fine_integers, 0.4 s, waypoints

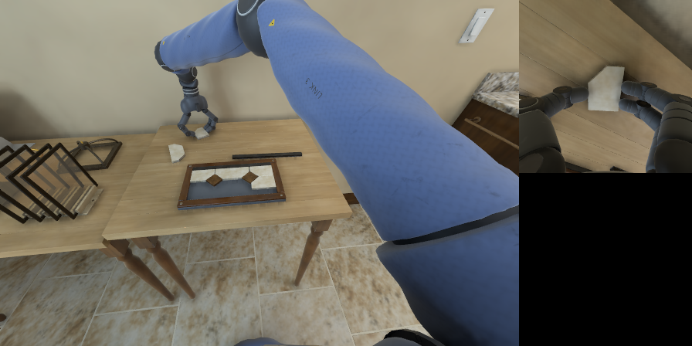R 952 175 9, 0 0 -100, 48 -88 0, 48, tips 0 -38 160, 15 33 160, -15 33 160. Base. Head -6 43. Camera 140 -10 484, 73 -8 -68, -11 -99 0
95165,17521,902,-30423,-7807,41,4797,0,-3763,16041,1517,3284,16022,-1517,3285,16018,0,0,0,-1110,7437

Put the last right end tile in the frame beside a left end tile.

95218,17521,992,-30424,-7807,40,4331,0,-3415,16030,1517,3097,15974,-1517,3103,15971,1,-3,0,-1107,7437
